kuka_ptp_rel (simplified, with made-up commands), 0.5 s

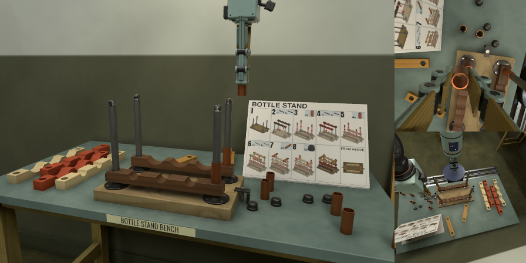R joints 20 43 84 0 53 70, 857 -305 369, 1 0 -100, -100 0 -1, 27. Torso joints 238. Base. Camera -90 -447 412, 93 28 -23, 29 -96 0

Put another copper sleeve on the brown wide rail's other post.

PTP_REL {A1 -7.06, A2 -4.51, A3 5.73, A4 0.02, A5 -1.23, A6 7.05}
GRIP(17.4)
